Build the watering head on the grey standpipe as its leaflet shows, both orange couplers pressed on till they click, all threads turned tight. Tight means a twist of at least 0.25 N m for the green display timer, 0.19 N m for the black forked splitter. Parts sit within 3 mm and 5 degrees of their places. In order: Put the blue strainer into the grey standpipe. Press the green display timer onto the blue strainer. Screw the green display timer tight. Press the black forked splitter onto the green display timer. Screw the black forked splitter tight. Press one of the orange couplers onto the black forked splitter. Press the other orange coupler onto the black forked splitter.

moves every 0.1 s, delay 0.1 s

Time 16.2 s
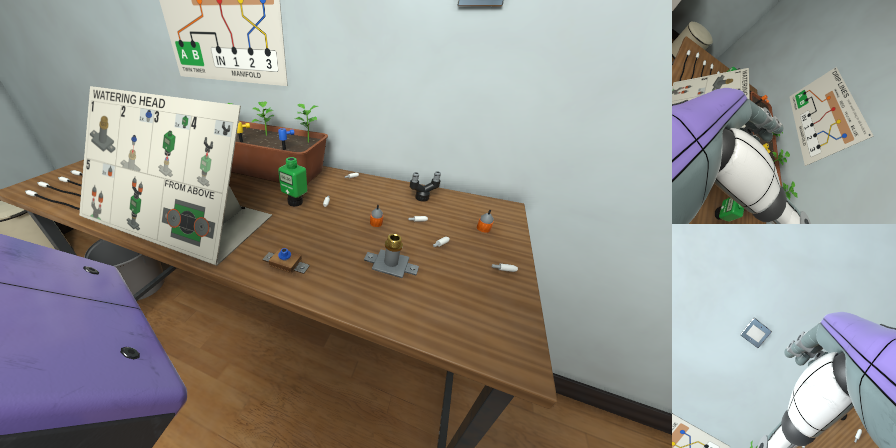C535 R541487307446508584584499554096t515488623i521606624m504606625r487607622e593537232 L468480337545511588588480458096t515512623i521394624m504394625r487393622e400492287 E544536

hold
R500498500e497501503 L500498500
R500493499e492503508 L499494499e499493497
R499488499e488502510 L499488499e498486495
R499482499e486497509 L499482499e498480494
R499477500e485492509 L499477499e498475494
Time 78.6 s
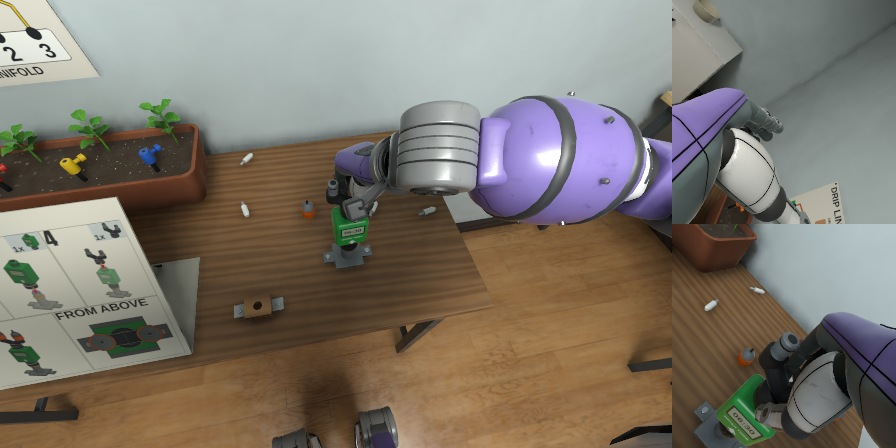C557 R508594320501600501453500588024t524526624i518569626m503561624r488561622e594556294 L389473276450511586583480552096t515512623i521394624m504394625r487393622e402477185 E487558

hold
R495500498500497501500t491532487
Rt490532488i502477492
Rt489532487
hold
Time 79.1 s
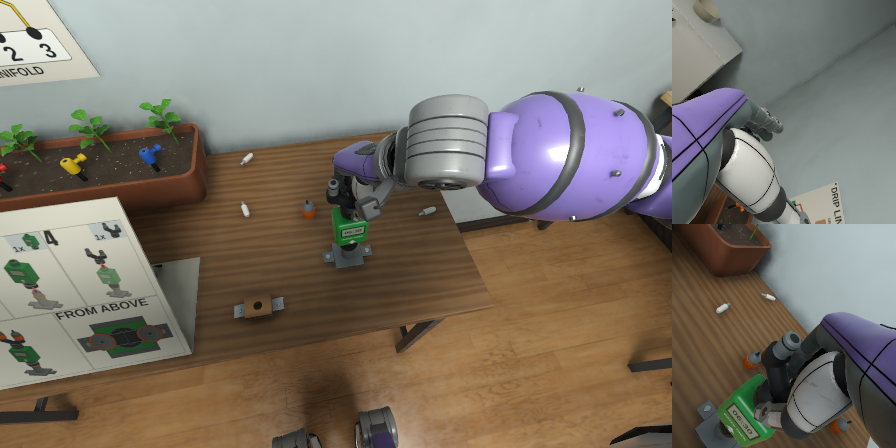C557 R508594320500600501445500583024t525526624i518568625m504562624r488561622e596554293 L389473276450511586583480552096t515512623i521394624m504394625r487393622e402477185 E487558

R496500498499494500500t488532487
R496500498499489500500
R496500499500487500500t488532487m501493497
R497500499500488501500
R498500499500491501500
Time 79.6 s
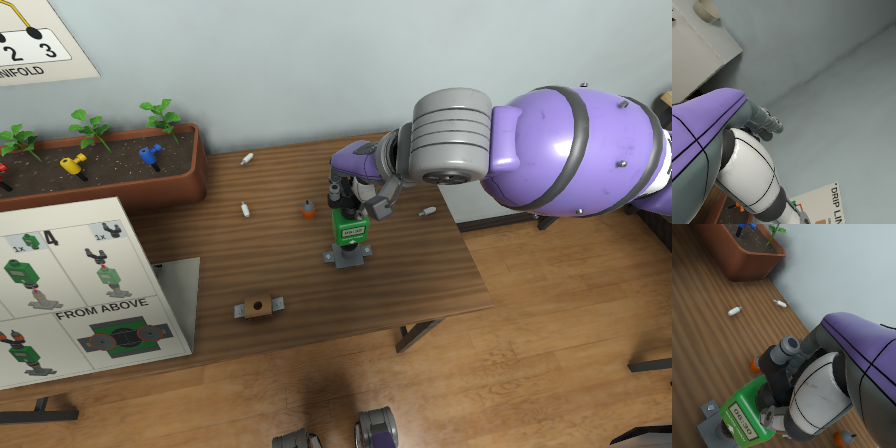C557 R507594320501600500435500576026t517525624i519568625m504564625r488561622e598553293 L389473276450511586583480552096t515512623i521394624m504394625r487393622e402477185 E487558

hold
Rt502532488i500480493m501489496
hold
R500500501500501499500t505532488
R500500501500506499500
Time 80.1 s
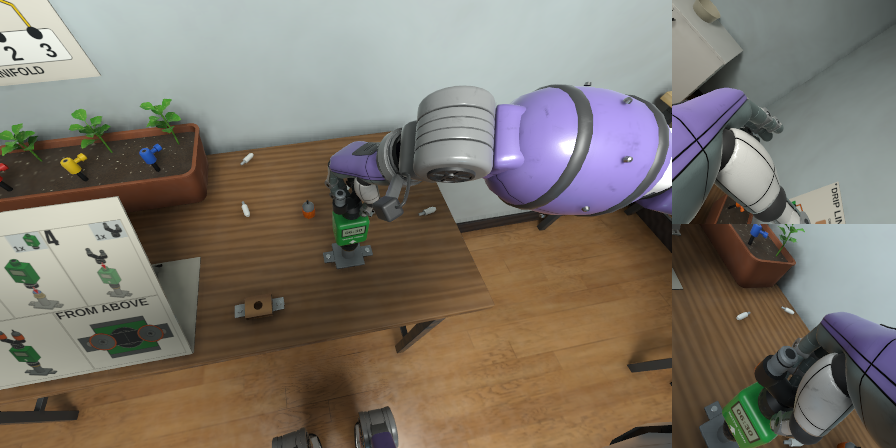C557 R507594319500600501431499572026t508525623i522566625m505566625r488561622e599553292 L389473276450511586583480552096t515512623i521394624m504394625r487393622e402477185 E487558

R501500501499512500500t507532488
R501500501499516500500
R501500501500517500500t509532488
R500500501500516500500e488506507
R500500500500516499500t508530490i498482494m500490497
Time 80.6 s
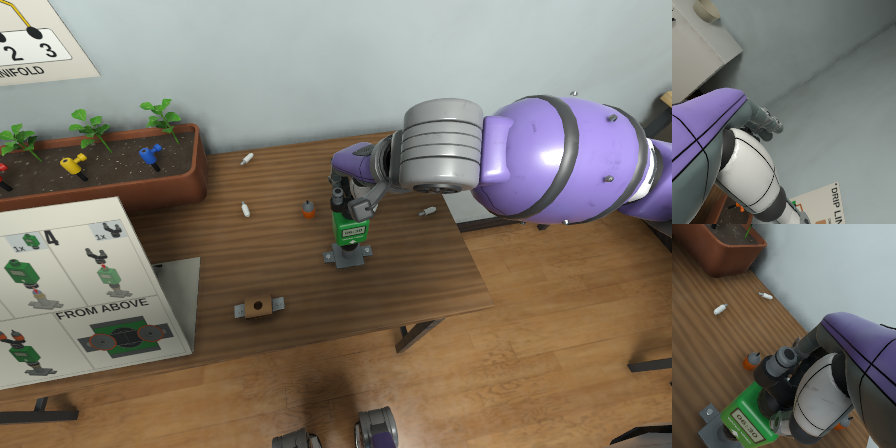C557 R507594319500600500448500585026t509525623i522566625m505566625r488561622e595556294 L389473276450512586583480552096t515512623i521394624m504394625r487393622e402477185 E487558

R500500500500516499500t508528491i498483494
R500500500500516500500t508525492i498485495m500492497
R500500500499516500500t509525492
R500500500499515500500t510529491i498483495m500490497
R500500500500512499500t511532488i498481493m500489496
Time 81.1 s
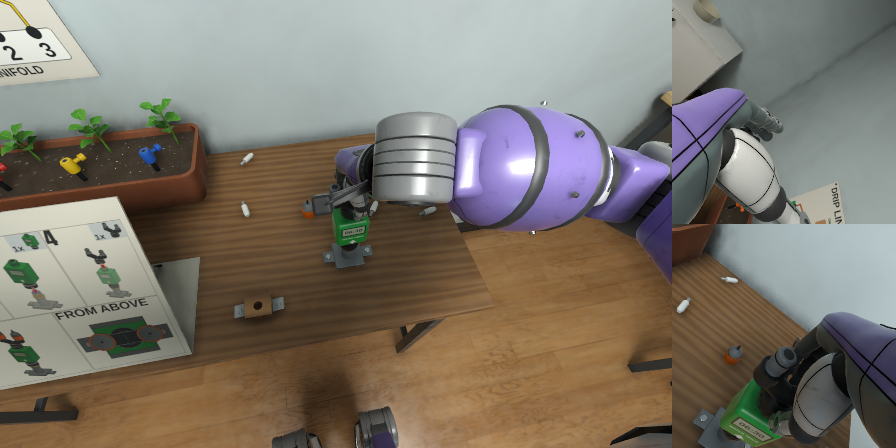C557 R507594319500600500477500597026t510525624i522566625m505566625r488561622e588560297 L389473276450511586583480552096t515512623i521394624m504394625r487393622e402477185 E487558

R500500500500510499500t512534488i498480493
Rt512534487
R501500500500503500500t513534487
hold
R500500500500500500500
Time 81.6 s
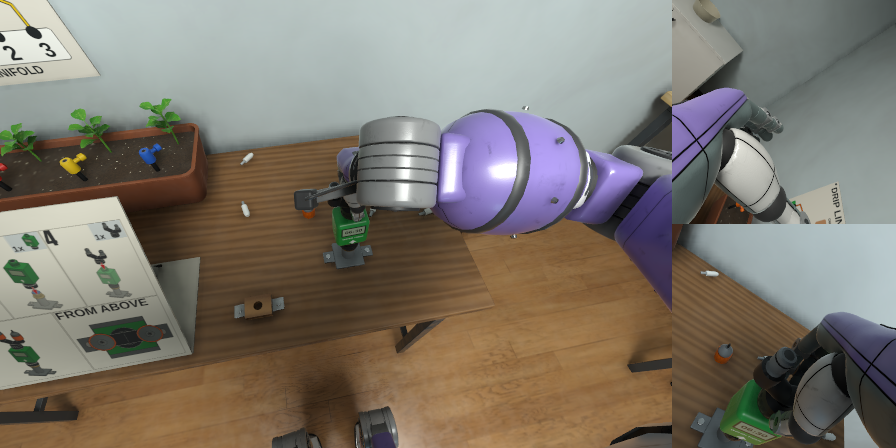C557 R507594319500600500489500599026t510525624i522566625m504566625r488561622e584562298 L389473276450512586583480552096t515512623i521394624m504394625r487393622e402477185 E487558

Rt514534487
hold
hold
Rt515534487
Rt510521494i499487496m500493498
R500501500t502504500i500498500m500499500
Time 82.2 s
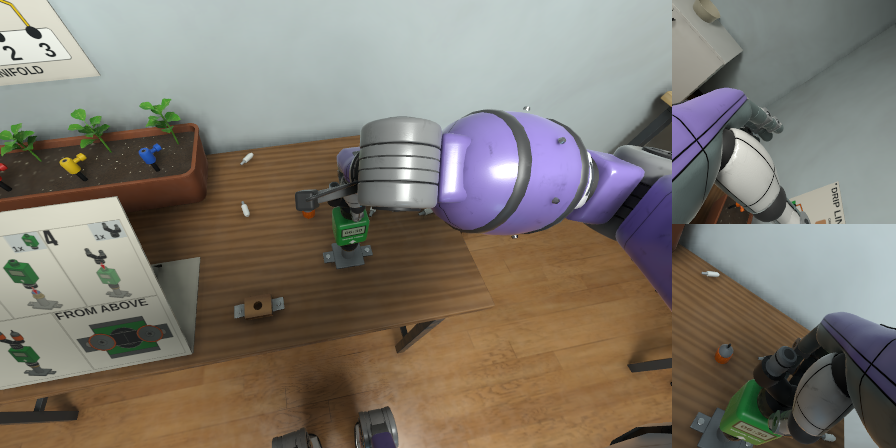C557 R507594319500600501488499599026t511525624i522566625m504565625r488561622e584562298 L389473276450512586583480552096t515512623i521394624m504394625r487393622e402477185 E487558

R500500500t500499500i500501500m500501500r500501500
R500496500t500499500i500502500m500502500r500502500
R500489500t500499500i500502500m500502500r500503500
R499479500t500498500i500502500m500502500r500503500
R499472500t502494500i499507500m500507500r500510500
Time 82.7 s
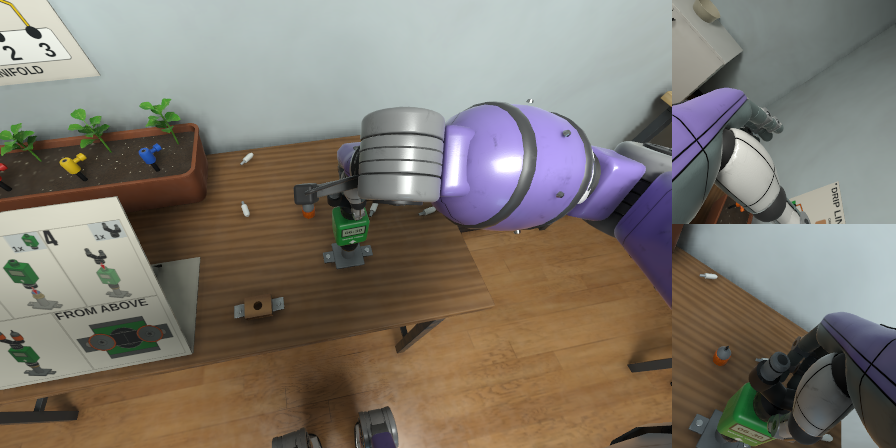C557 R507592319500600501488500599031t510523624i522569626m504568625r488563622e584561298 L389473276450512586583480552096t515512623i521394624m504394625r487393622e402477185 E487558

R500469500t503490500i499512500m500512500r500517499e495480513
R500471499t504488500i499514500m500514500r500516500e497473514
R500480500i500509500m500510500r500513500e499477511
R500489500r500506500e500487506
Rt501499500
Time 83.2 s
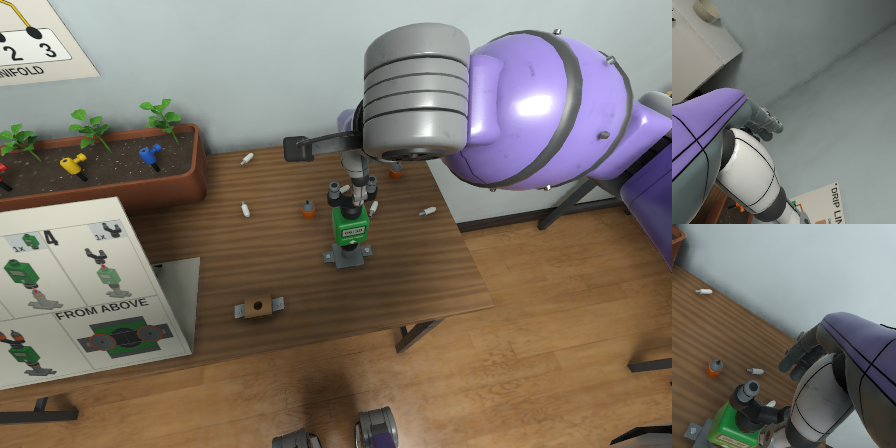C557 R507578319500600501488499599059t514510624i521584626m504583625r488584622e582552304 L389473276450512586583480552096t515512623i521394624m504394625r487393622e402477185 E487558

hold
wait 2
Rt500496501i500505501m500503500r500496499
Rt500489501i501513501m501510501r500481492
Rt500483500i502515500m502517501r501460472
Rt500483498i502512498m502518499r502462455
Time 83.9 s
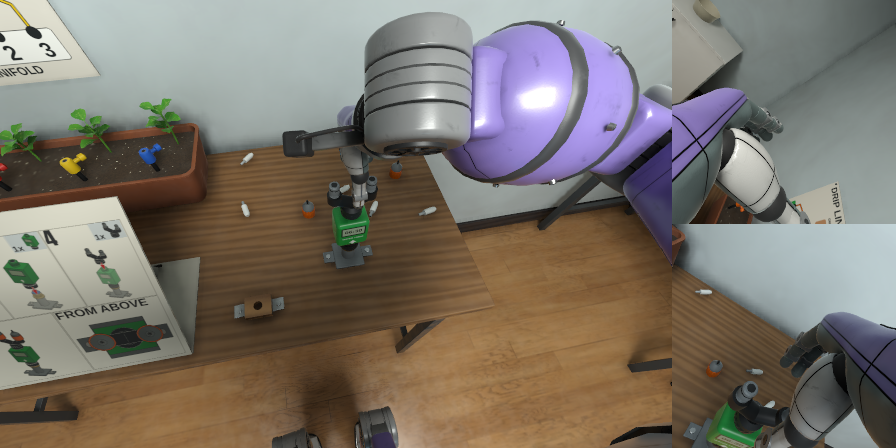C557 R507577319500600500488500599075t515502625i522594627m505590626r488572617e582551305 L389473276450511586583480552096t515512623i521394624m504394625r487393622e402477185 E487558

Ri502509498m501513499r502478455
Rr501494472
hold
Ri500501500
hold
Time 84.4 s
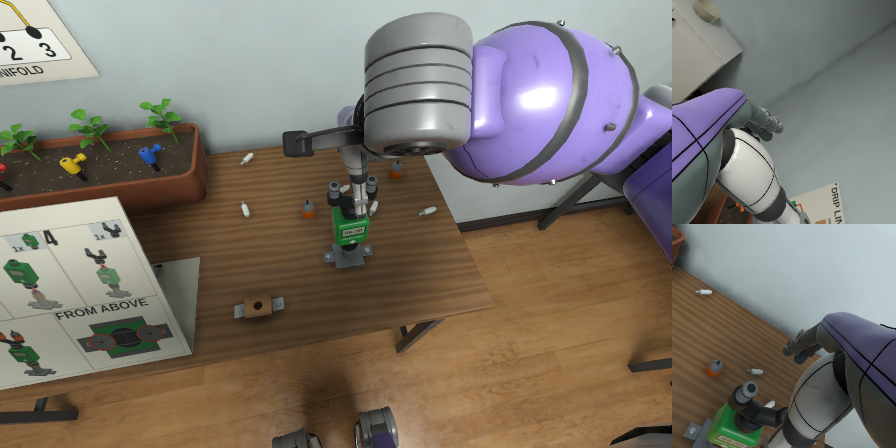C557 R507577319500600500488500599096t515488623i524606624m506606626r490540566e582551305 L389473276450512586583480552096t515512623i521394624m504394625r487393622e402477185 E487558

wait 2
R503496505500501502500t500509501i500496501m500495499e508491499
R508492511499503505500t500515502i500490501m500490500e518484496
R516487521499507510500t500515501i500488501m500488500e530484488
R523484530499511515500t500507500m500487500
R529490535500512518500t500504500i500492499m500495500
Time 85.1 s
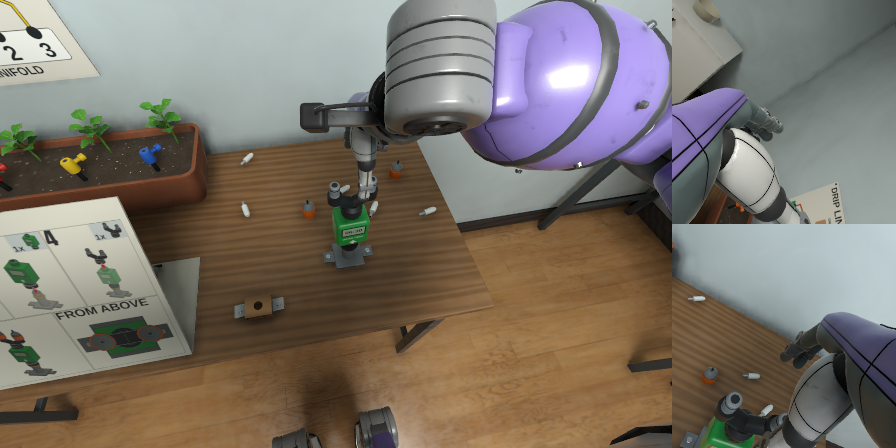C557 R510574324493600500493500600080t515501625i524595626m506597625r490540566e588546303 L389473276450512586583480552096t515512623i521394624m504394625r487393622e402477185 E487558

R532503536501512518500t500503500i500497500m500495500
R533521534501512516500i500497500m500497500
R532535531502511515500t500504500i500501500m500498500
R532545530503509514500t501511500i500496500m500496500r500500498
R532549528503509513500t501500500i500501500m500499500r501500500
